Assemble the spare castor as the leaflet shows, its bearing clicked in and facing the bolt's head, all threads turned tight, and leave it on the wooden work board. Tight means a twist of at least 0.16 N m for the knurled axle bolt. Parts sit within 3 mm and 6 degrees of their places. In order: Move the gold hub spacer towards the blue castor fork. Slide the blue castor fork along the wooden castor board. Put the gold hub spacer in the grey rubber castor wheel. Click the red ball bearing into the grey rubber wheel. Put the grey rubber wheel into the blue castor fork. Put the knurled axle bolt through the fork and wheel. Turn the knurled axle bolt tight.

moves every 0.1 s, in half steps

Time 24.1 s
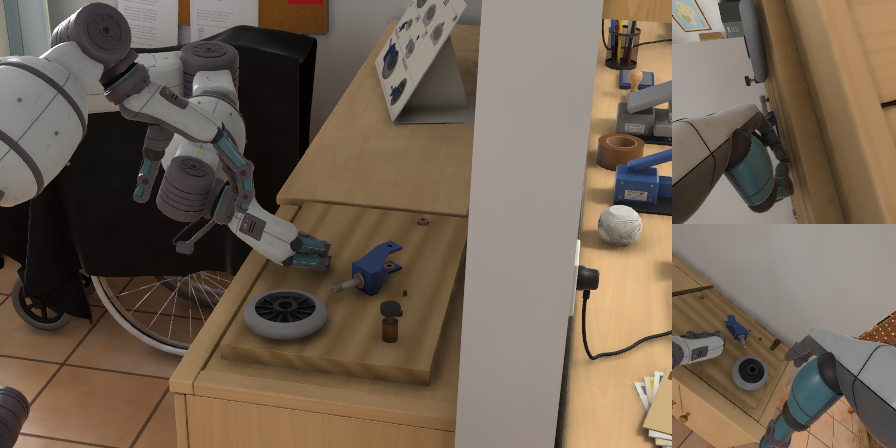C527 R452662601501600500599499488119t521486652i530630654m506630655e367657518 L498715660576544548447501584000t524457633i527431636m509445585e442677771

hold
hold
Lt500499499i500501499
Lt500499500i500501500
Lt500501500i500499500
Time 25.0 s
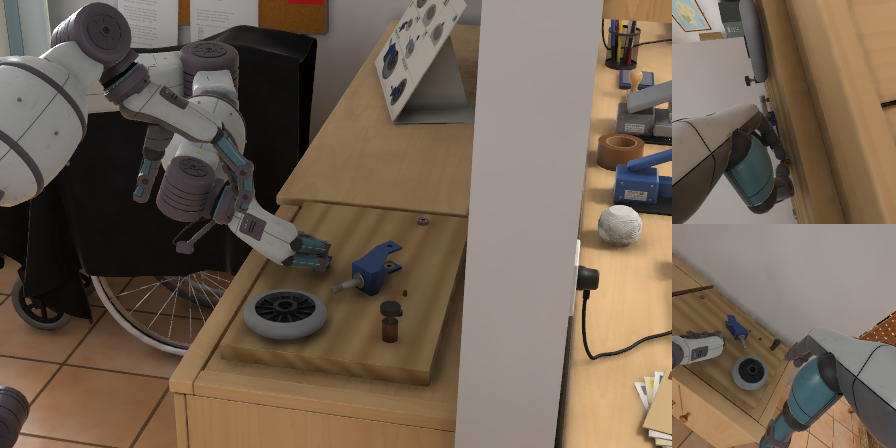C527 R452662601501600500599499488119t521486652i530630654m506630655e367657518 L498715660576544548447501584001t524458633i527429636m509445585e442677771

Lt500507500i499491499m500500506
Lt500505500m500500506
Lt500502500m500500504
L500496500t500498500i500500501
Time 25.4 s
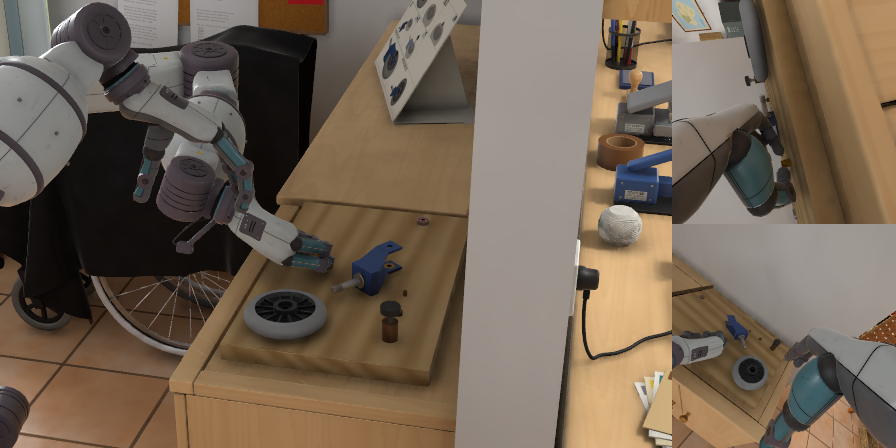C527 R452662601501600500599499488119t521486652i530630654m506630655e367657518 L498715660576544548447501584011t524464633i526420635m509445591e442677771

L500486500i500501500
L502476501497500508500i500501500m500500501
L503474502482500527500
L505474504471502541500
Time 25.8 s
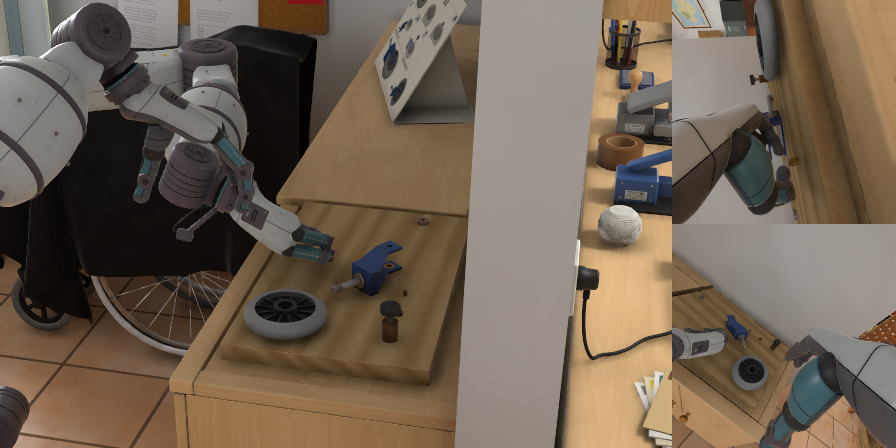C527 R452662601501600500599499488119t521486652i530630654m506630655e367657518 L498711660572553545447501584008t524462633i526421635m509446593e441676773

L506476505466502547500e484494541
L508478506465502551500
L509480505465502551500
L509482505464502550500
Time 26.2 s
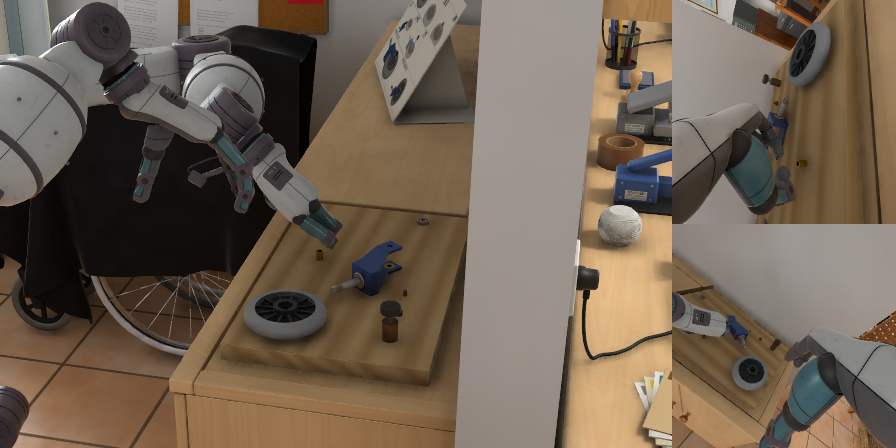C527 R452662601501600500599499488119t521486652i530630654m506630655e367657518 L498708661547584528447502585008t524462633i526421635m509445593e438675780

L509482505464502550500
L511482509464500550500
L512484507464500550500
L509488505470502542500e494518511
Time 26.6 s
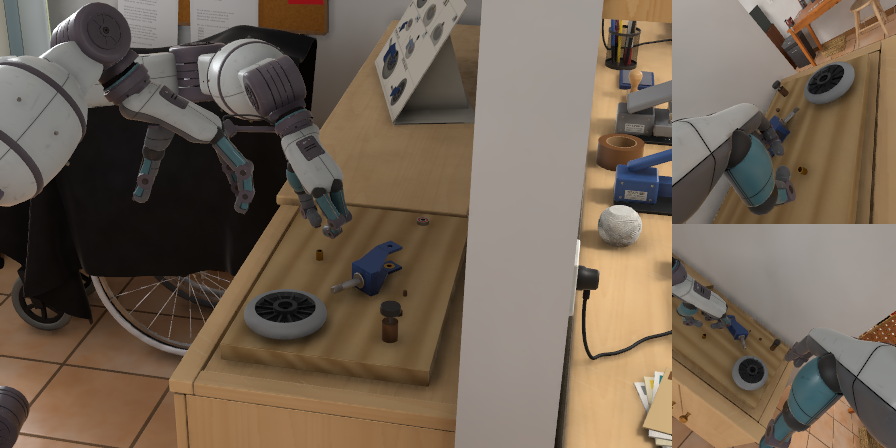C527 R452662601501600500599499488119t521486652i530630654m506630655e367657518 L499705661513599503447505585008t524462633i526421635m509445593e436680784

L506494502484500523500e499512502
hold
L498500499499500502500
hold
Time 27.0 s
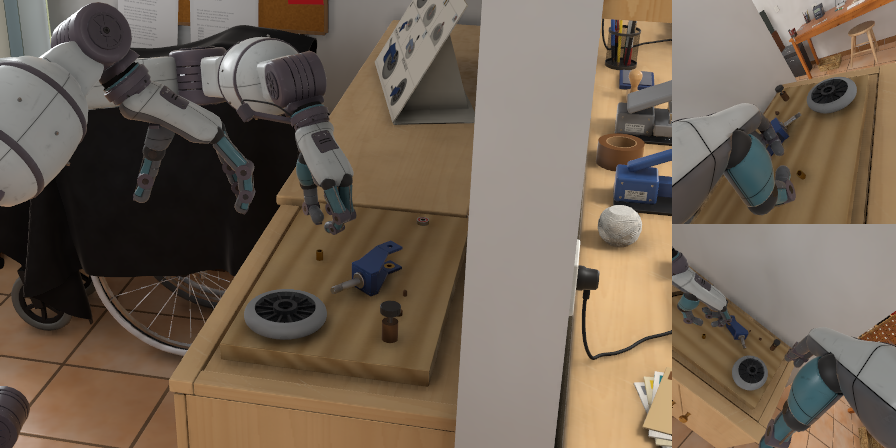C527 R452662601501600500599499488119t521486652i530630654m506630655e367657518 L499704661503600496447505584008t524462633i526421635m509445593e436682784

hold
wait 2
L500502500
hold
hold
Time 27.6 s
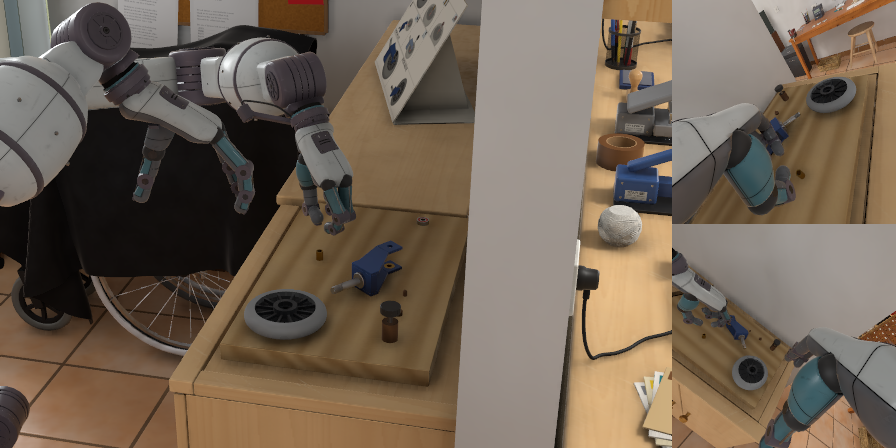C527 R452662601501600500599499488119t521486652i530630654m506630655e367657518 L499704661503600496447505584008t524462633i526421635m509445593e436682784

hold
L497518500t500501500
L494538501t500499499i500502499m500500499
L497544500t501500500i500501500m499500500e495518506
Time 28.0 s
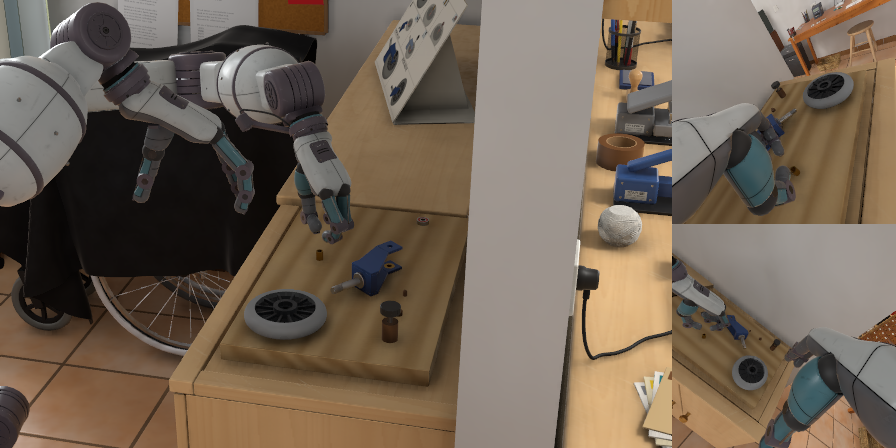C527 R452662601501600500599499488119t521486652i530630654m506630655e367657518 L498710661503600496447505584008t524462633i526422635m509445592e435684785

L499538502i500501500e495514506
L499528502t501498499i501503499m500500498e496512505
L498522499t500498500i500502500m500500501e496510505
L498512499t499496501i500504501
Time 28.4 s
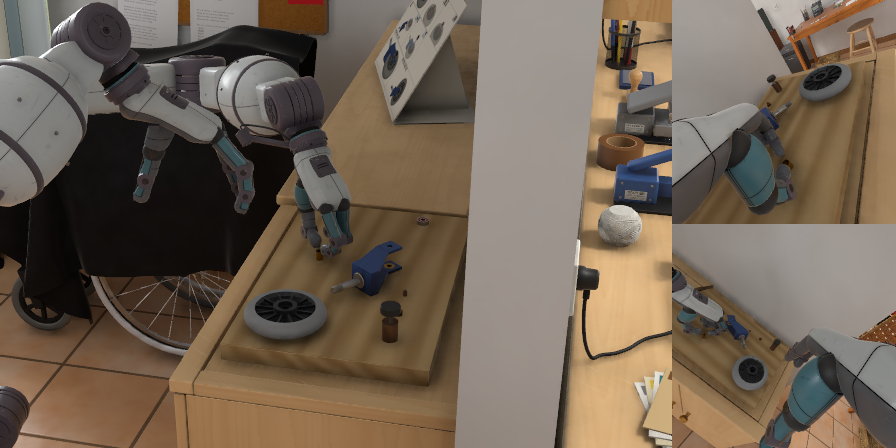C527 R452662601501600500599499488119t521486652i530630654m506630655e367657518 L498715661503600496447505584005t525460632i527424635m508446592e434687786

L500506500i500504501
Lt500497500i501505500
Lt501496500i501505500
Lt500496500i500505500
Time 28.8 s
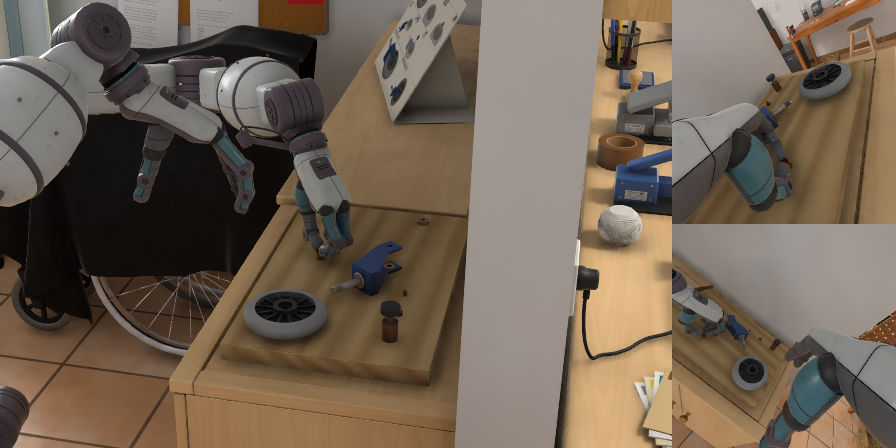C527 R452662601501600500599499488119t521486652i530630654m506630655e367657518 L498716661503600496447505584000t524456633i527430636m508446593e434687786

Li500505500
Lt500501499i500501499
Lt501499498i501502498m500500498
L500502500t501497497i501503497m500501496
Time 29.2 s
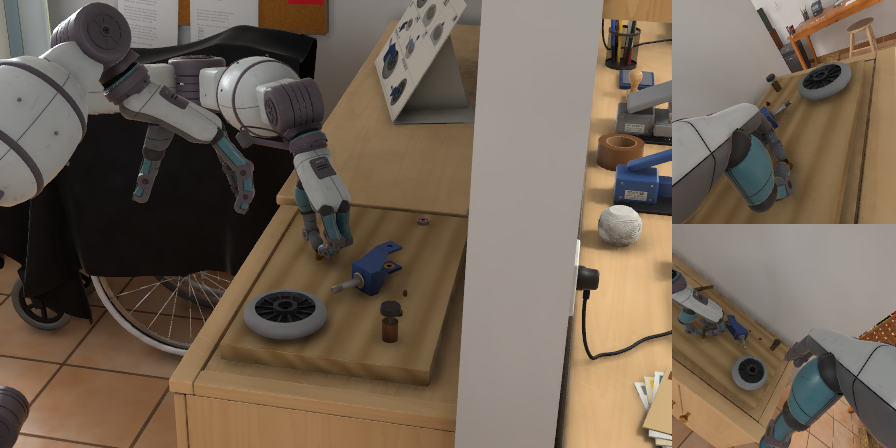C527 R452662601501600500599499488119t521486652i530630654m506630655e367657518 L498716661503600496447505584000t524456633i528431635m508446592e434687786

hold
L498498499t500495499m501500496
L497482490m501500496
L496466479i500504499m500500496
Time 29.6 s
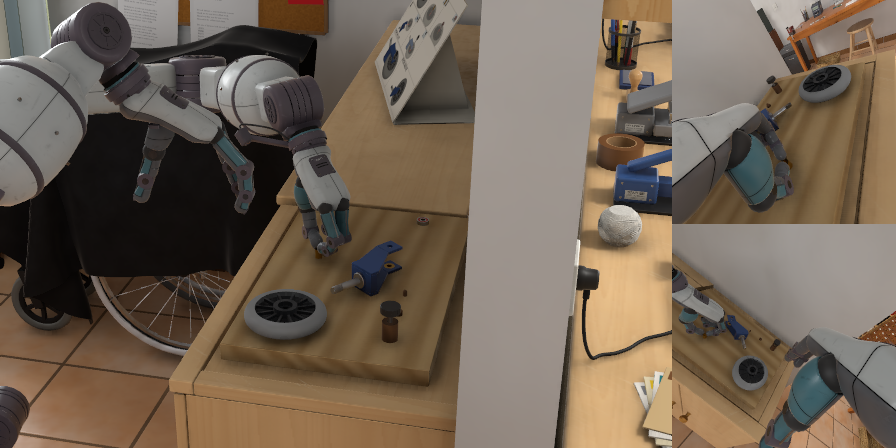C527 R452662601501600500599499488119t521486652i530630654m506630655e367657518 L498713659503600496447505584000t524456633i528431635m509446587e435686786

L488464450t501496498m500500496
L480472418498500499500e527482445
L473482395498500499500m500500496e531484431
L470488388e531488421
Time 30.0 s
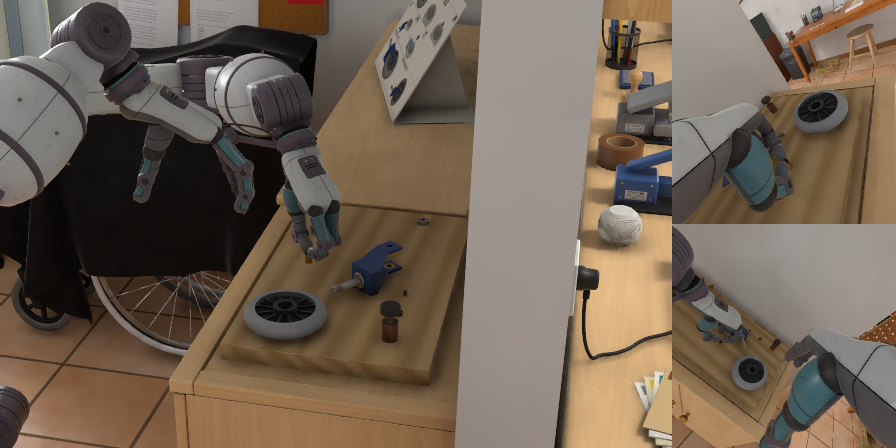C527 R452662601501600500599499488119t521486652i530630654m506630655e367657518 L493708641503600495447506584000t524456633i527431636m509446582e440683774

L470490385498500499500m500500496e530490412
L471488387e526490411
L473492395e521492415
L476498410498500499500m500498499e515496425
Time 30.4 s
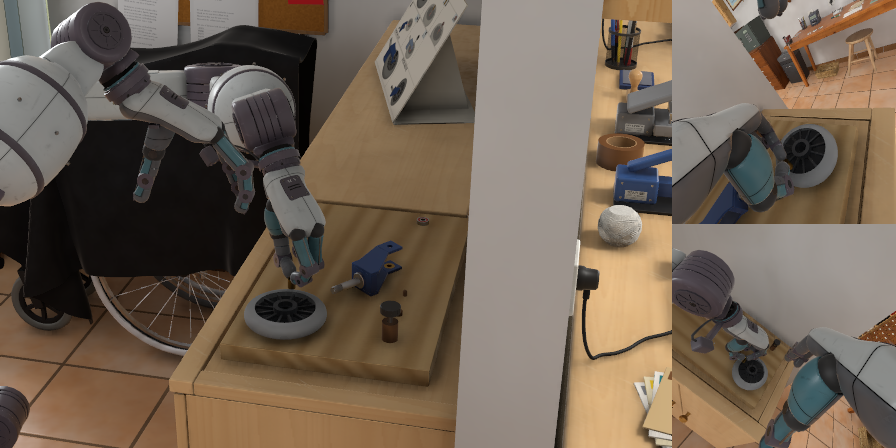C527 R452662601501600500599499488119t521486652i530630654m506630655e367657518 L487706618503600495447506584000t524456633i527431636m509446579e446680755

L483504437e508500451
L489510461e504506472
L495508484e501506488
Le500504500
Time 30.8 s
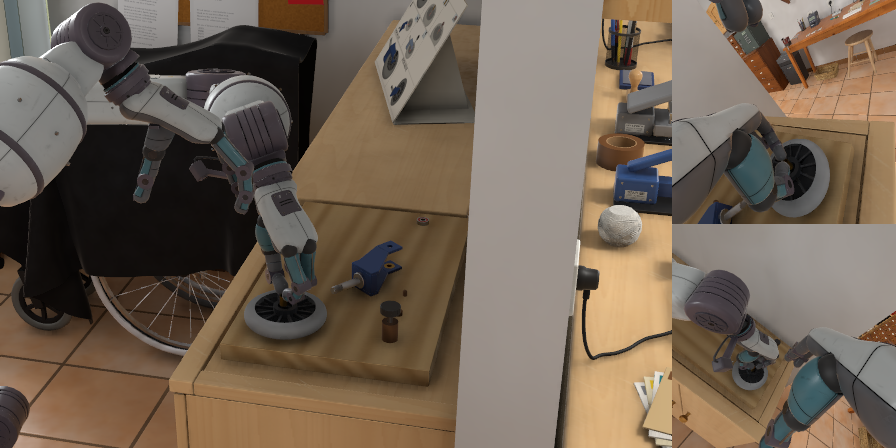C527 R452662601501600500599499488119t521486652i530630654m506630655e367657518 L485708610503600494447507584000t524456633i527431636m509444579e447681746

L500498500498500499500
L500500500
hold
L503508500
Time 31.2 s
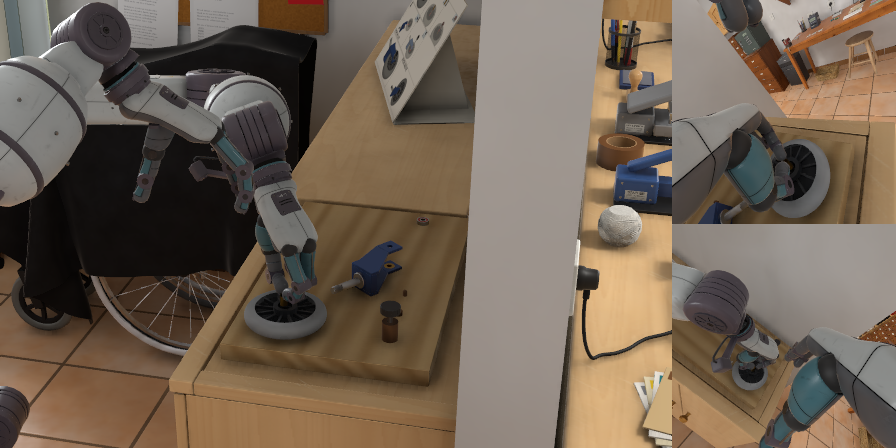C527 R452662601501600500599499488119t521486652i530630654m506630655e367657518 L485708610504600494447508584000t524456633i527431636m509444579e447681747

L504514501
L503512502
L500506503
L497502500
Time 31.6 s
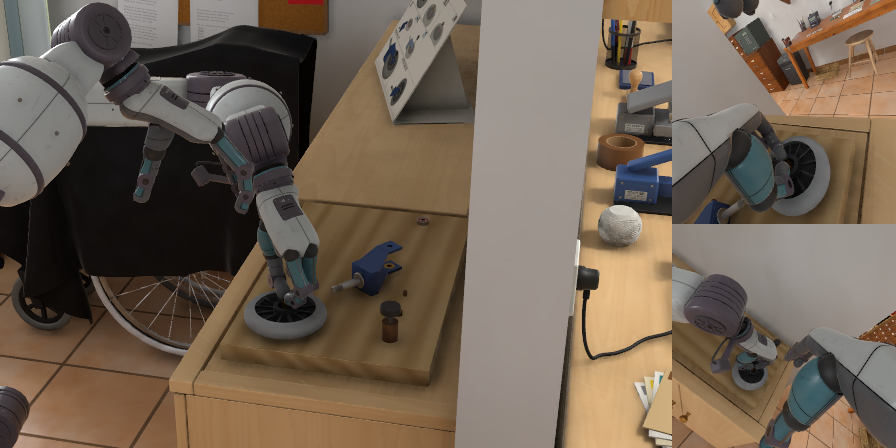C527 R452662601501600500599499488119t521486652i530630654m506630655e367657518 L485710611504600494447507584000t524456633i527431636m509444579e447682747

hold
L500500497
L502502497
L503502500
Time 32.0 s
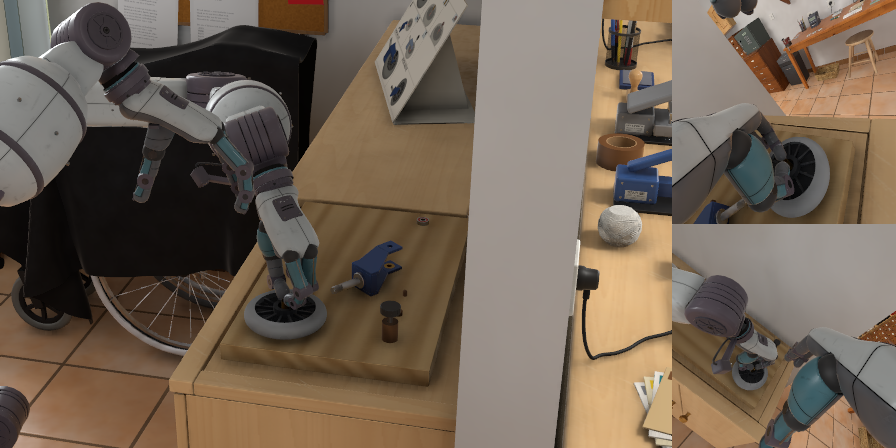C527 R452662601501600500599499488119t521486652i530630654m506630655e367657518 L485710610504600494447507584000t524456633i527431636m509444579e447682747

hold
L500502503
L499502502
hold
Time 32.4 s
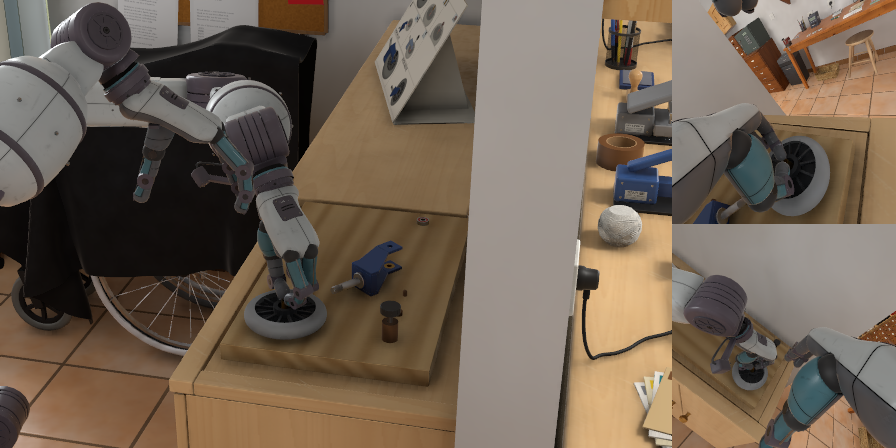C527 R452662601501600500599499488119t521486652i530630654m506630655e367657518 L485710611504600494447508584000t524456633i527431636m509444579e447682747

L497502498
L500502497
hold
hold
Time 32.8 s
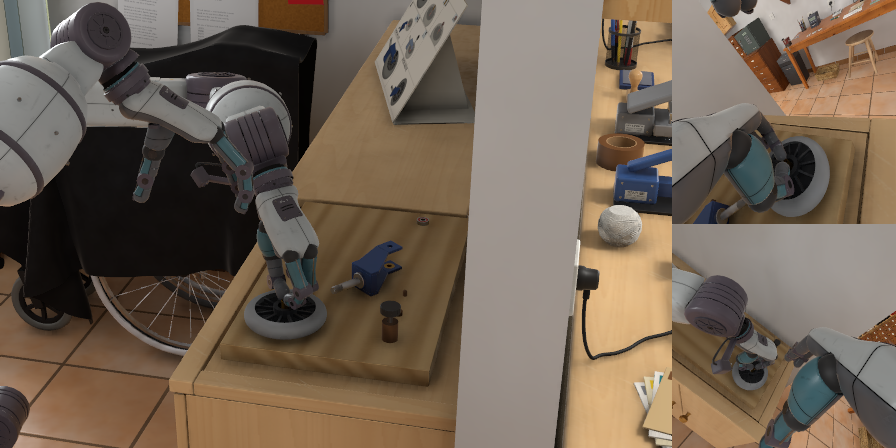C527 R452662601501600500599499488119t521486652i530630654m506630655e367657518 L485710610504600494447508584000t524456633i527431636m509444579e447682747

L500504500
hold
hold
hold
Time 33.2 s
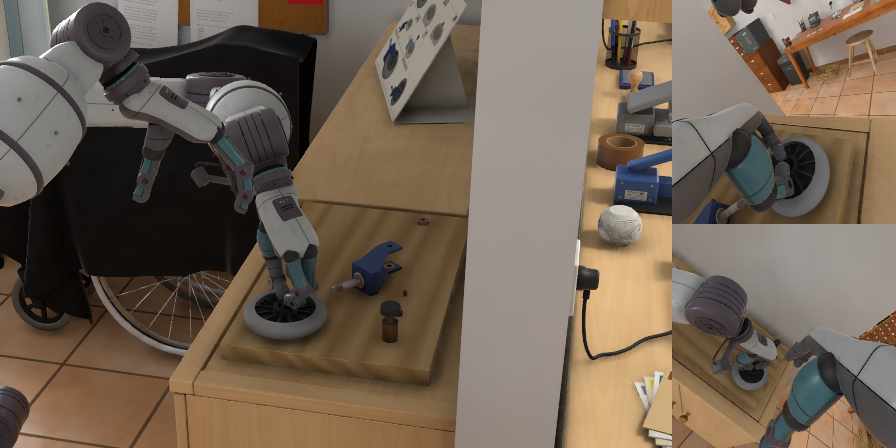C527 R452662601501600500599499488119t521486652i530630654m506630655e367657518 L485710610504600493447508584000t524456633i527431636m509444579e447682747

L500498500
L500494500
L501492498
hold
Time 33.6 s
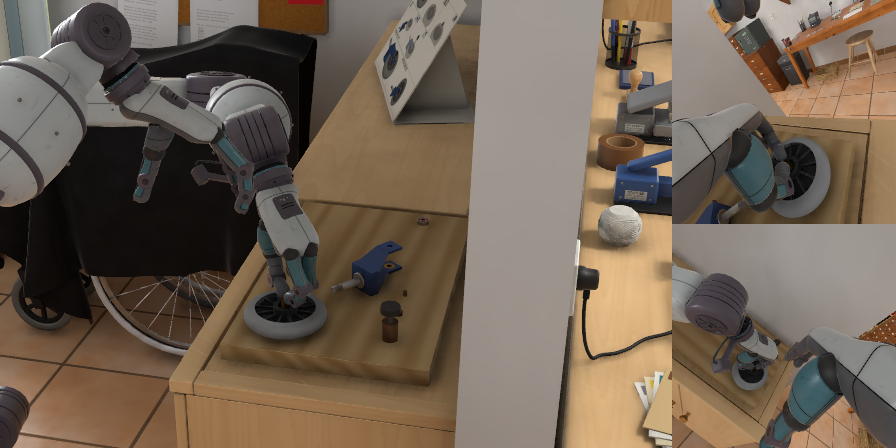C527 R452662601501600500599499488119t521486652i530630654m506630655e367657518 L485709610504600494447507584000t524456633i527431636m509444579e447682747

hold
hold
L500504503
L499506504
hold
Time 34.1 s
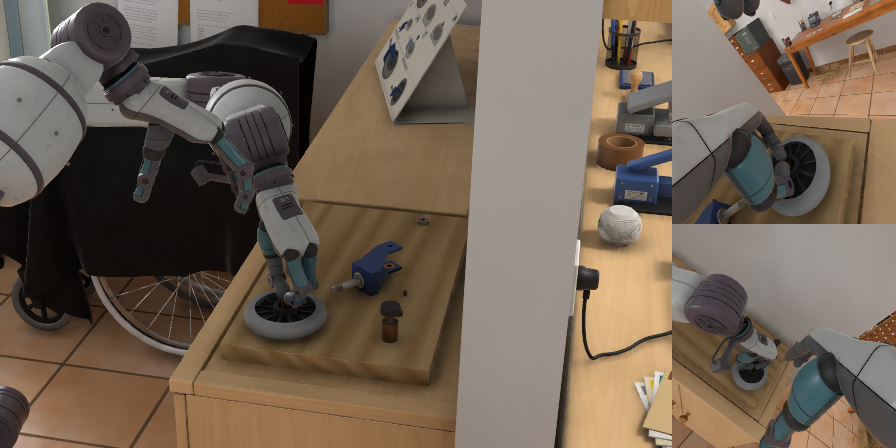C527 R452662601501600500599499488119t521486652i530630654m506630655e367657518 L485710611504600494447507584000t524456633i527431636m509444579e447682747

L500502500
hold
L501502498
hold
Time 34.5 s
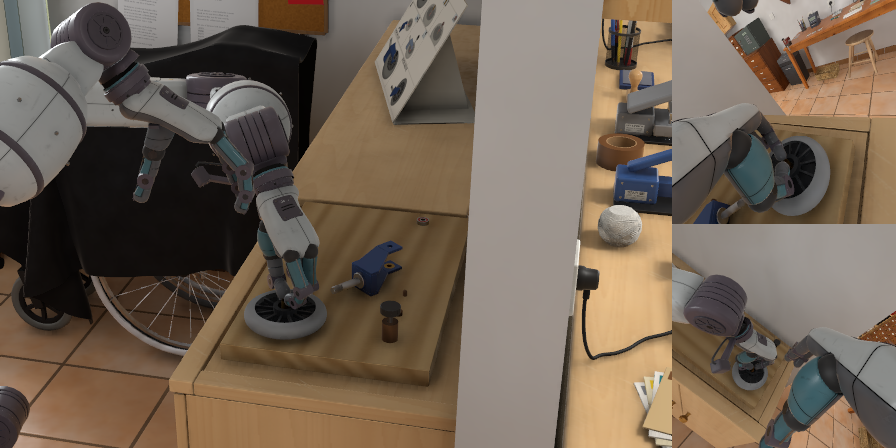C527 R452662601501600500599499488119t521486652i530630654m506630655e367657518 L485710611504600494447507584000t524456633i527431636m509444579e447683747

L502500501
L500500503
hold
L497500500
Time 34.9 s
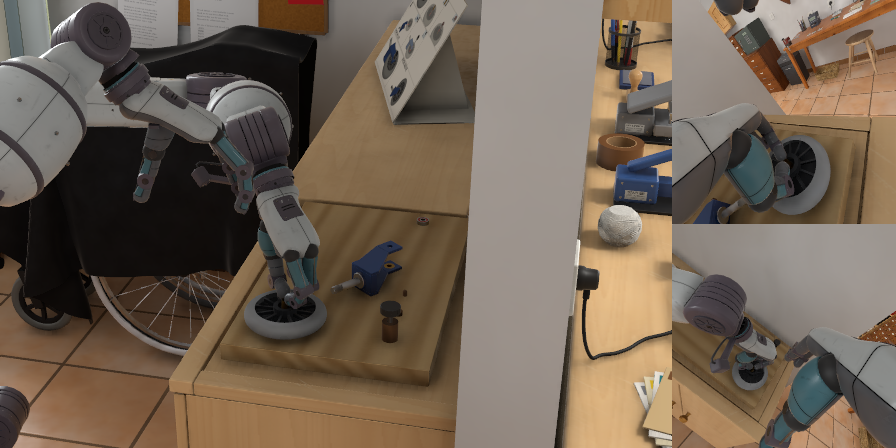C527 R452662601501600500599499488119t521486652i530630654m506630655e367657518 L486710611504600494447508584000t524456633i527431636m509444579e447683747

L498500499
L500502497
hold
L503500500
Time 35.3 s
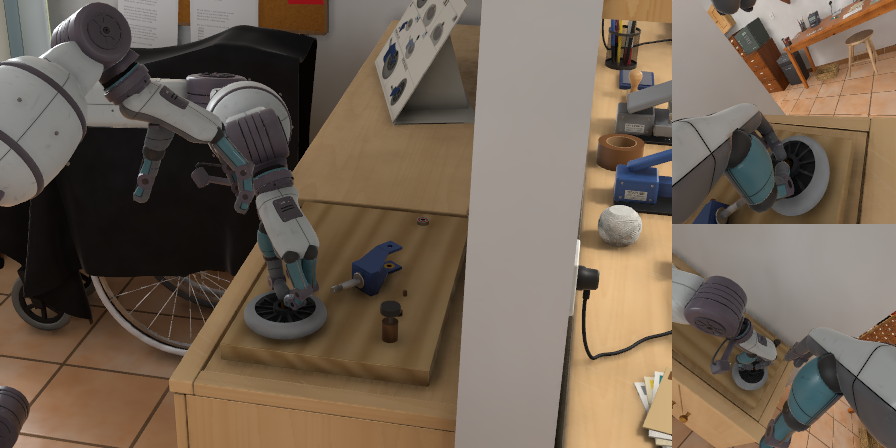C527 R452662601501600500599499488119t521486652i530630654m506630655e367657518 L485710611504600494447507584000t524456633i527431636m509444579e447683747

L503500502
hold
L497502500
hold
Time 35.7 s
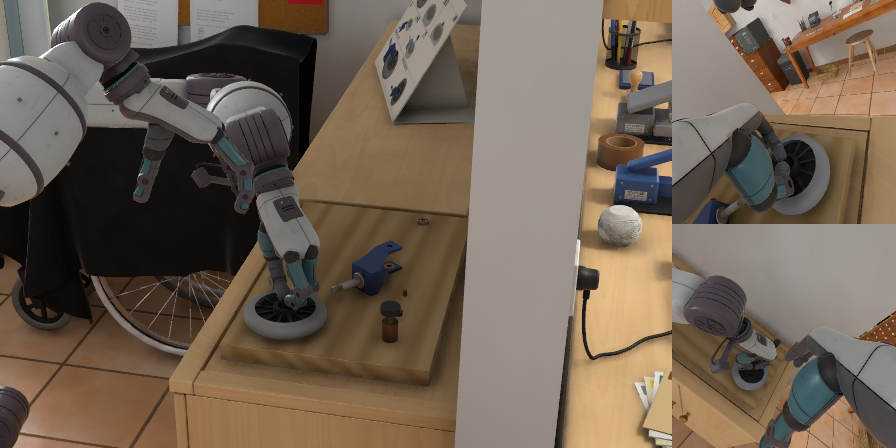C527 R452662601501600500599499488119t521486652i530630654m506630655e367657518 L485710611504600494447508584000t524456633i527431636m509444579e447683747

hold
hold
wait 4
Lt500498499i501502499
L500502500t501500500i500501500
